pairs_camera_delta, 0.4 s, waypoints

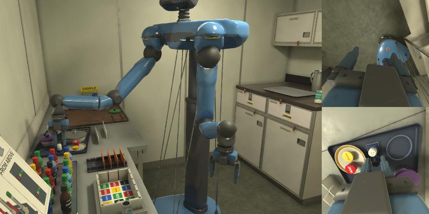R -533 191 1305, 4 100 9, -99 5 -16, 31. L 274 305 1075, 1 96 26, -88 -12 46, 94. Base. Camera 1445, -1 -96 -26

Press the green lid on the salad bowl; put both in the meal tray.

R: position x=-1 y=-27 z=+4 rotation rx=+0.0 ry=+1.9 rz=+0.5 grip=+9 | L: position x=+0 y=+0 z=+0 | base forward=+0 left=+0 turn_left=+0.0
